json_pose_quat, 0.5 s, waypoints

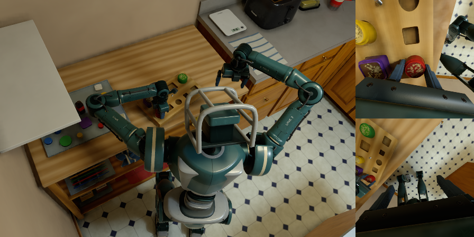R 386 -123 292, 1 0 -100, 0 -100 0, 110. L 365 191 48, 0 -1 -100, -92 -40 0, 48. Base. Camera -431 215 1299, 52 -8 -85, 0 -100 10
{"right": {"position": [0.386, -0.123, 0.292], "rotation": [0.002, 1.000, 0.000, 0.004], "gripper": 0.110}, "left": {"position": [0.365, 0.191, 0.048], "rotation": [0.003, 0.836, -0.549, 0.003], "gripper": 0.048}, "base": [0.000, 0.000, 0.000]}

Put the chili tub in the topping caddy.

{"right": {"position": [0.386, -0.123, 0.291]}, "left": {"position": [0.366, 0.191, 0.048], "rotation": [0.003, 0.836, -0.549, 0.004], "gripper": 0.058}}
